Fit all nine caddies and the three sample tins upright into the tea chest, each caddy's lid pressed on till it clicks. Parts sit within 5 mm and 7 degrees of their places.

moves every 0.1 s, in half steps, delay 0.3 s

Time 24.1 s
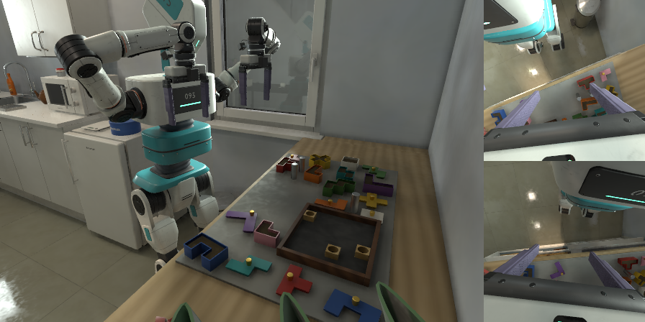C523 R455560486500600501568499574128e399507438 L512555533500600500568500574128e530502605

hold
B500500494
B500500481
B500500470
B500500470
B500500481
B504500489
B515500482
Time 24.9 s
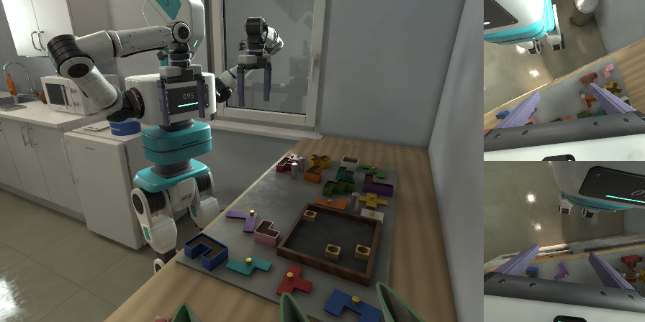C523 R452560484500600501571500570128e393507439 L511555529500600500571500570128e533502599

B528499466
B539498451
R500502493 L500502493 B547498440
B551497434
L500500497 B552497433
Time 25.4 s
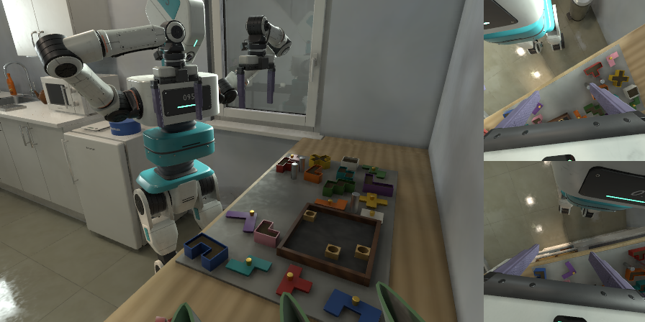C523 R449560475500600501578500562128e387507437 L513555513500600500579500562128e540502585

B549497437
B542498445
B532498458
L500498507 B521499473
B508500489
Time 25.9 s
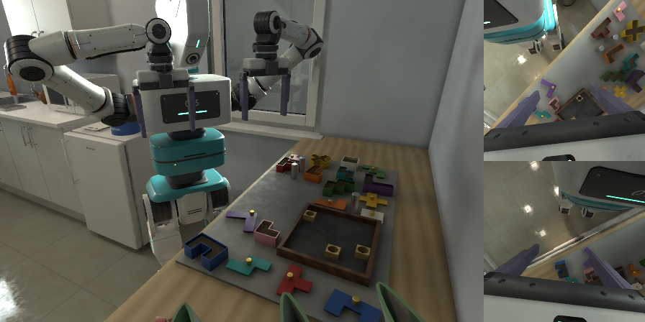C523 R445560448500600501591499541128e376507427 L517555469500600500591500541128e560502533

hold
R501498506
hold
hold
hold
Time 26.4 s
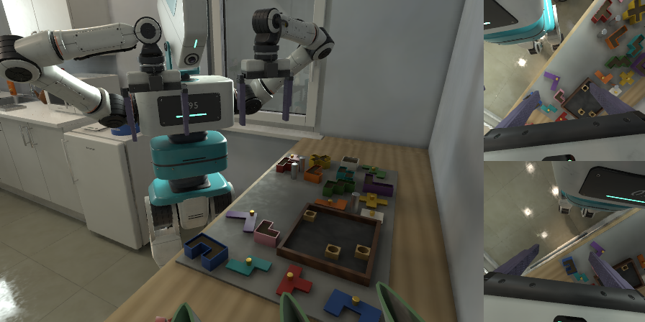C523 R443560441500600501594499535128e371507424 L515555458500600500594500535128e564502513

hold
hold
hold
R492500497 L498512496500506500500
R482500494 L495528494500514500500
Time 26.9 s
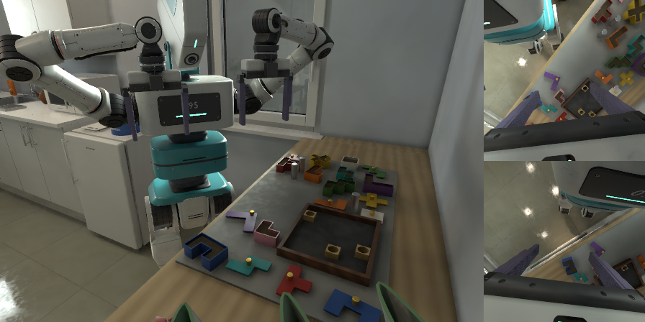C523 R443560441500600501594499535128e371507424 L515555458500600500594500535128e564502513

R465500486 L491550488500526500500
R449500481 L486568482500538500500
R439500478 L481580475500550500500e505524461
R431500475 L477586470500560500460e501526453
R435500476 L479588469500564500460e502530448
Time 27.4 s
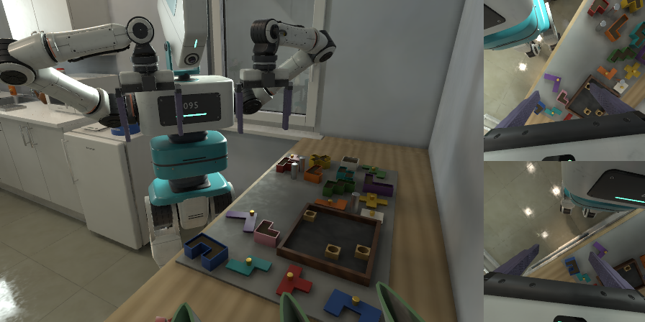C523 R437560439500600501594499535128e367509424 L514563456500600500598500520128e565504511

R446500479 L480588470499560502460e500534450
R461500485 L483588477497550500500e500534454
R476500492 L488588483497538500460e500538460
R490500497 L491586488499524502460e501534468
L496584492499512502460
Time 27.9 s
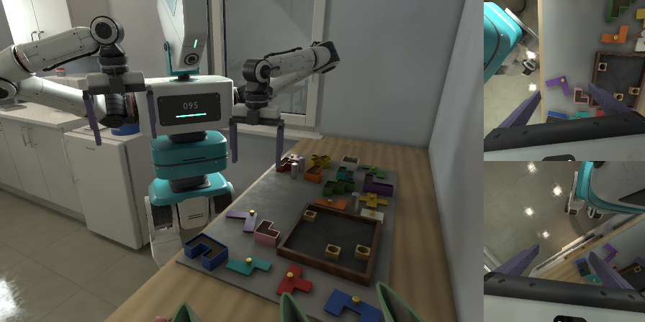C523 R421560433501600501594499535128e351517428 L508587448500600501594501465111e565512497

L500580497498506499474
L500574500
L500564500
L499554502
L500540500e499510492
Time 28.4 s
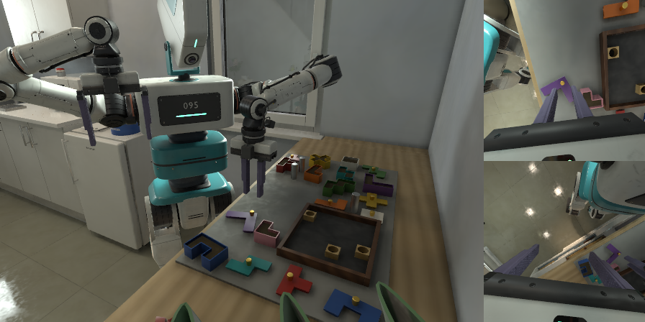C523 R419560432500600501594499535128e348519429 L507610445500600501586500449035e566522488

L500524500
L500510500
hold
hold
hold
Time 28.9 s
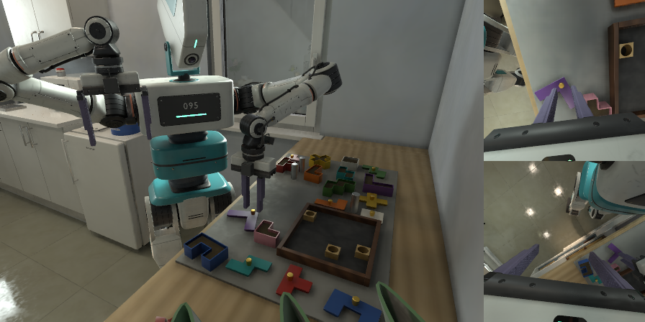C523 R419560432500600501594499535128e348519429 L507622445500600500586500450035e565527484

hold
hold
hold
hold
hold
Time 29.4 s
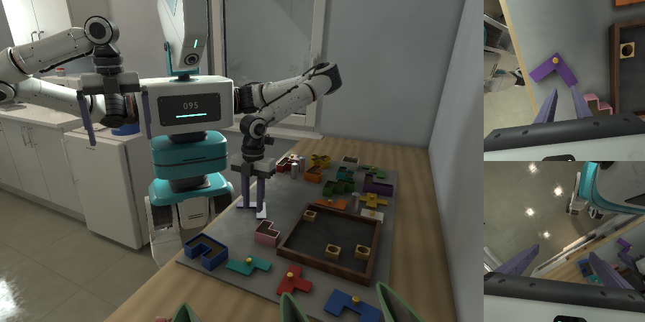C523 R419560432500600501594499535128e348519429 L507622446500600500586500450035e565527484

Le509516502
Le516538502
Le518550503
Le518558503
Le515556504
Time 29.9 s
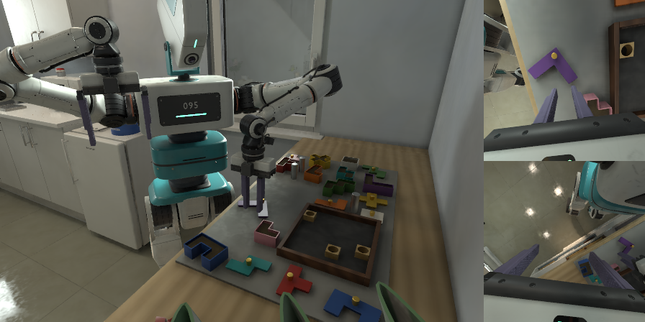C523 R419560432500600501594499535128e348519429 L507622446500600500586500450035e566528484

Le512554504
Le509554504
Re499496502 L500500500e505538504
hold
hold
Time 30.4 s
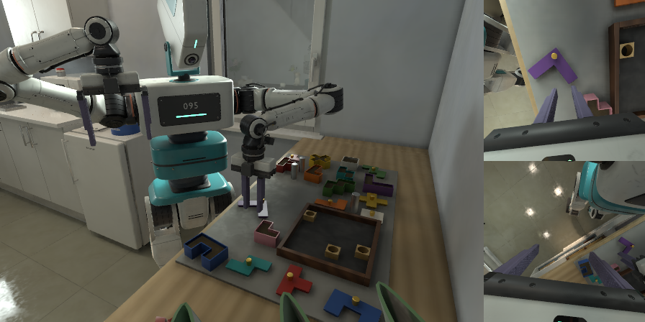C523 R419560432500600501594499535128e348519429 L507622446500600500587500450035e570543485

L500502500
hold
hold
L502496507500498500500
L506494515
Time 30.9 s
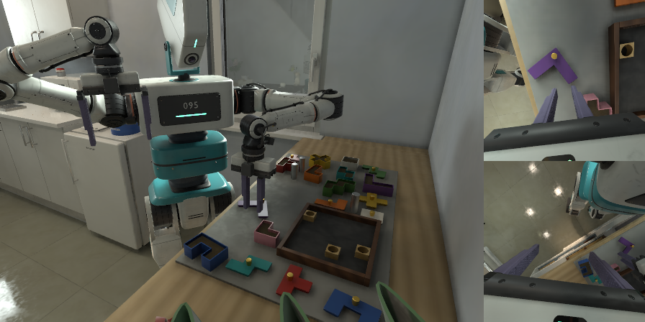C523 R419560432500600501594499535128e348518429 L507622446500600500586500450035e570548485

L514492528500498500500
L520492543500496500500
L526496555500496500500
L528500562502496501500
L524502554502496501500
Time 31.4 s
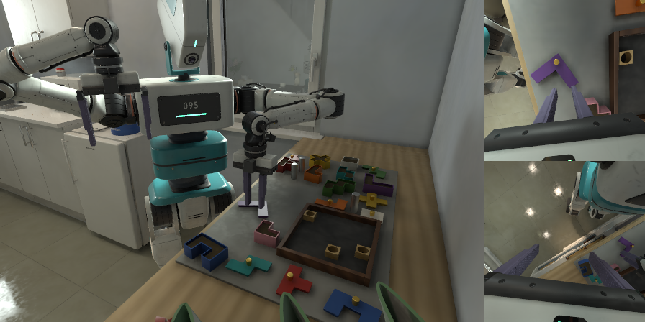C523 R419560432500600501594499535128e348518429 L508621449500600500587500451035e572548488

L518502542500496500500
L511504526
L504508511
L502510504
L502508501
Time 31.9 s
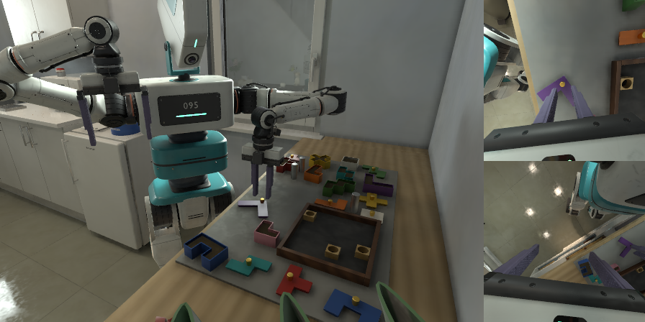C523 R419560432500600501594499535128e348518429 L515620463500600499589500455035e579548503

hold
hold
hold
L499508502
L499518502
L499532502
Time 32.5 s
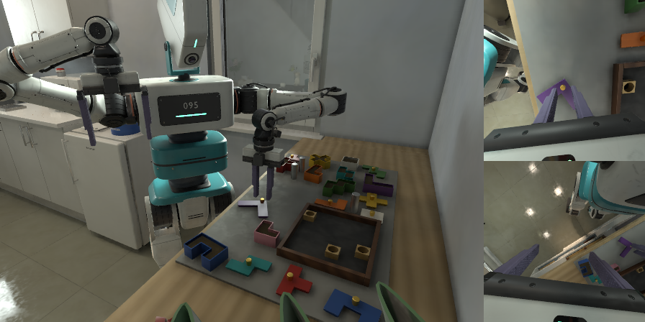C523 R419560432500600501594499535128e348518429 L516622465500600500589500455035e579549504

L500540500
L500534500
L500522500
L502524501500500500464
hold
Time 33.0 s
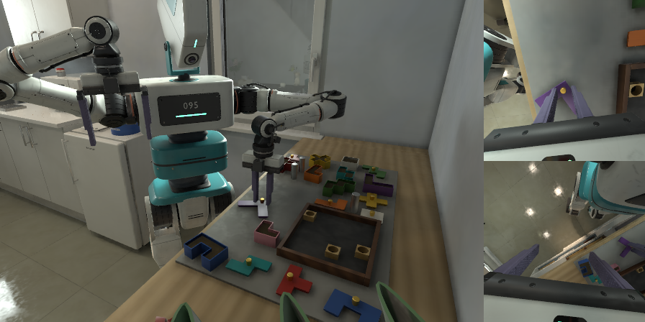C523 R419560432500600501594499535128e348518429 L515629465500600500589500455035e579552504

hold
hold
L501502498499500502513
hold
R501500498
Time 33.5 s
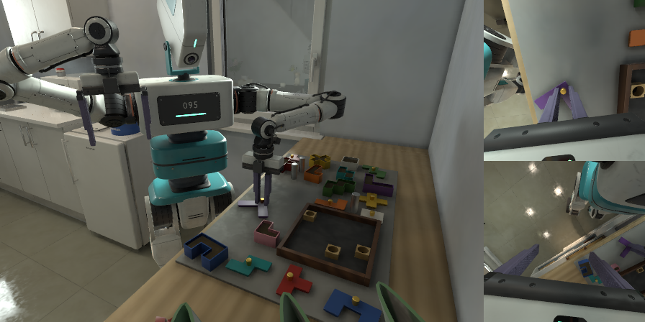C523 R418560433500600501594499535128e348518429 L515629465500600501589501455014e579552504

L501502498498500499500
hold
L501502498500500500509
hold
L500496500
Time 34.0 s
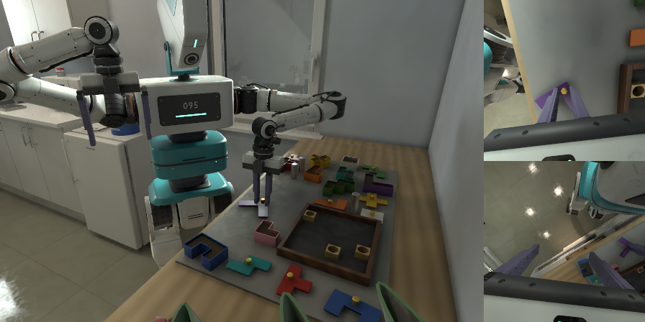C523 R418560432500600501594499535128e348518429 L515629465499600500589501455027e579553504

L500482500
L500466500
L500454500
L500456500
L500476500
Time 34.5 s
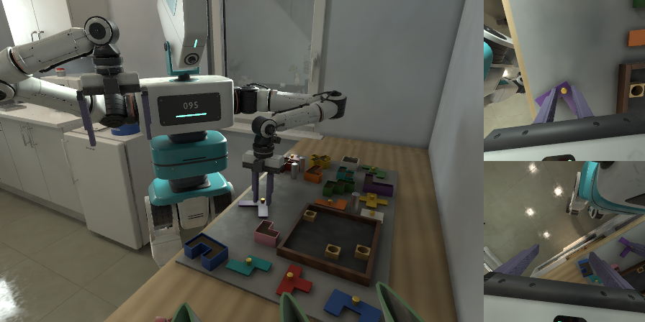C523 R419560432500600501594499535128e348518429 L515627465499600500589500455036e579552504

L500494500
hold
hold
L510500500500494500500
L526500499500486500500
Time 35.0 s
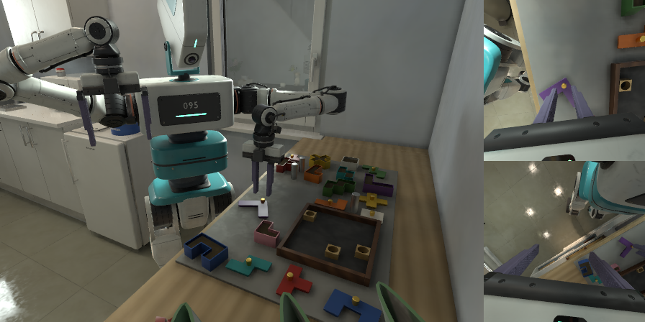C523 R419560432500600501594499535128e348518429 L515619465499600500589500455036e580548505

L547500498500474500500
L566500495500460500500
L590500494500446500500
L609500493500438500500
L619500493500432500500
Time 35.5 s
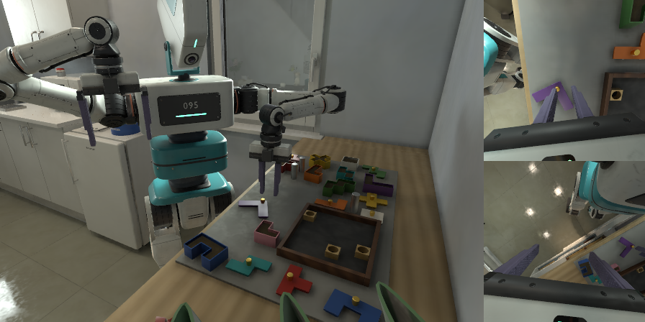C523 R419560432500600501594499535128e348518429 L523619465499600500595501469036e581549511

L620500491501430498500
L617500491501432498500
L609500493500438497500
L588502494500448497500
L566502495498462499500
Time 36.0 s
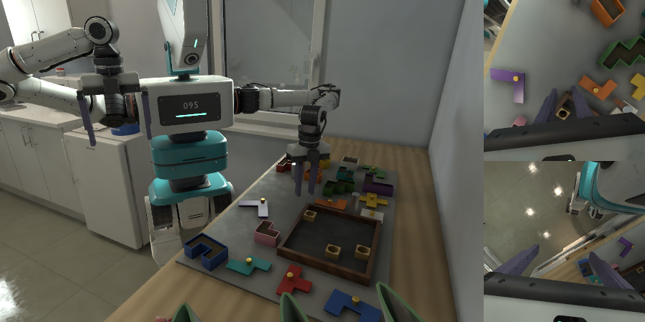C523 R419560432500600501594499535128e348519429 L554619463499600500595501530036e583550531

L541508496498476499500
L521514499500488497500
L508514499501496498500
L501512498e501496498
Le502496501
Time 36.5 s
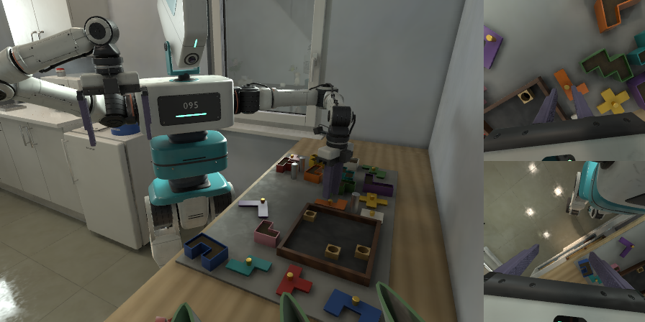C523 R419560432500600501594499535128e348518429 L573620462499600499577501564036e582550537

hold
hold
hold
L500504503
L502508504
L502510507
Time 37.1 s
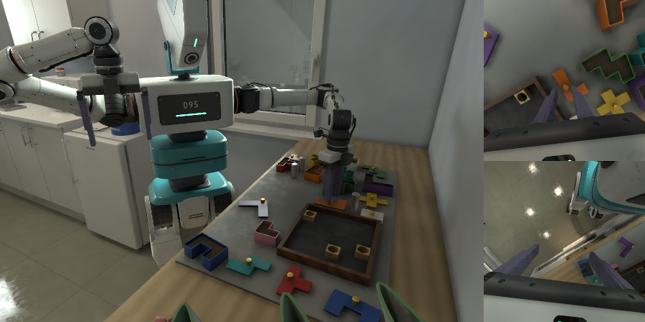C523 R419560432500600501594499535128e348518429 L573622462500600500577500564036e582550536

L502512507
L499524504
L499536502
L501532498
L500522500
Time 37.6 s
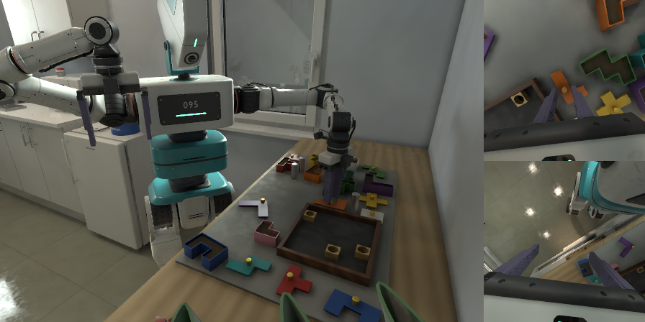C523 R419560432500600501594499535128e348518429 L574625463500600500577500564036e582551538

L501518498500500500464
hold
hold
L500518500499500502500
hold
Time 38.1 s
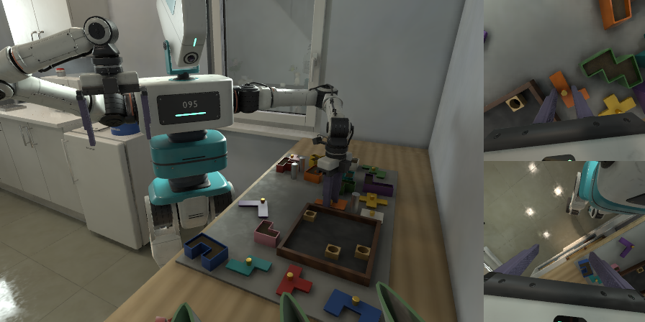C523 R418560433501600501594499535128e348518429 L573629463501600500577500564036e582551537

L500520503
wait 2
L500508503
L499492504
L499462512500508500500
L498430519500518500500
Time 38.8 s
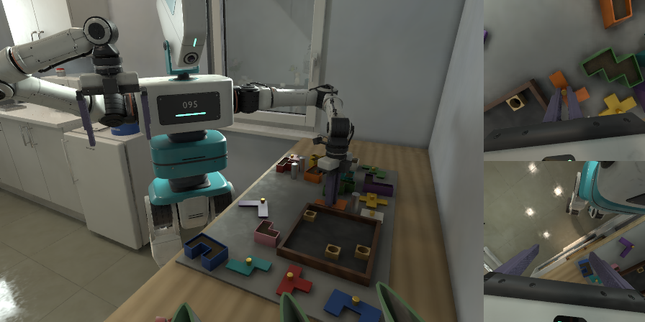C523 R418560433501600501594499535128e348518429 L573629463500600499577500564013e582551537

L499424532500530500500
L497434543502544501500
L498456559502556501500
L498476569500566500500
L497490573500570500500e475510569
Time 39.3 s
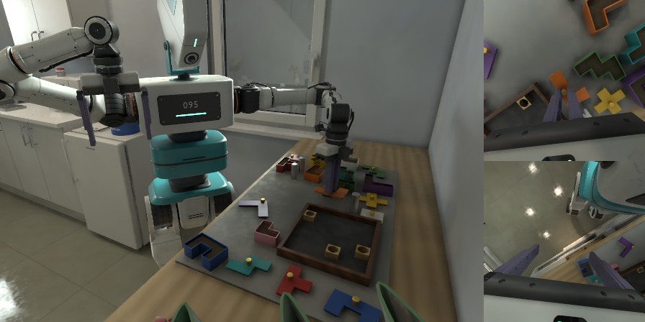C523 R418560432500600501594499535128e348518429 L573617467500600499585500553013e581550543

Re500506500 L497498573503572500500e472516567
L496500575503574500500e465516569
L496500575500574500500e459512570
L496502575500572500500e454512570
L497502573503572500500e454514563
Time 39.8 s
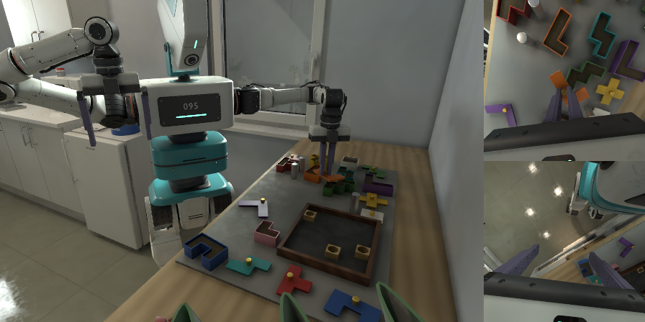C523 R419560432500600501594499535128e348519429 L572610486500600499600500494013e575551561

L496500568503568500500e453514558
L495500562503560500500e454512550
L498500549500548500500
L498502536500536500500
L499506522500522500500e479486517
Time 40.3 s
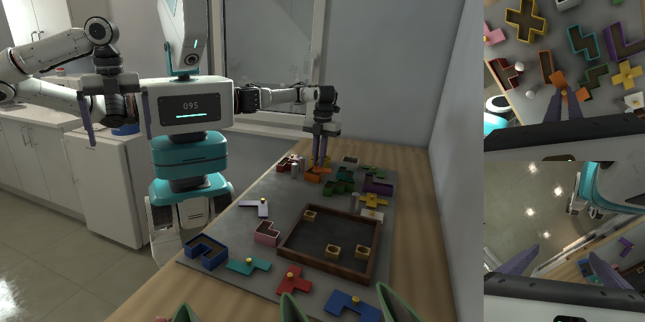C523 R419560432500600501594499535128e348519429 L571610506499600500574500432013e562555579

L500508510503510500500e491480511
L500508503500504500500e496488502
L502506501
L502504501
hold
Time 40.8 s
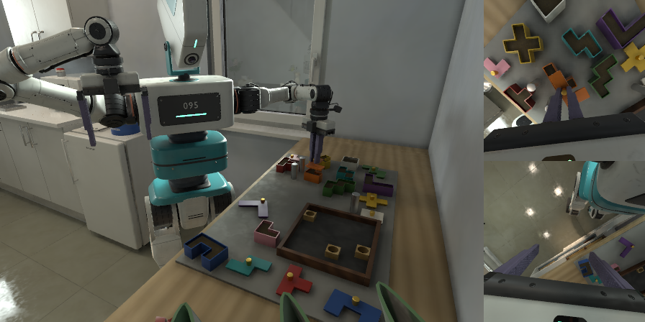C523 R419560432500600501594499535128e348518429 L570611515499600500551501414013e554554587

hold
L501510506
L502520514
L505524526
L506522535501502498500
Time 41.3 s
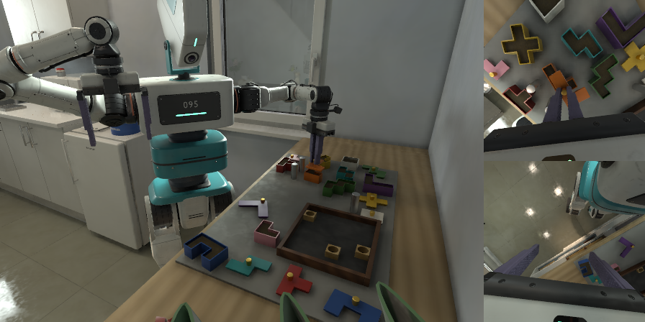C523 R419560432500600501594499535128e348518429 L571612515499600500550500413013e554554587

L505522529
L504522518500500500500
L503520510e490506507
L502518504e496510502
L502516501e500504500
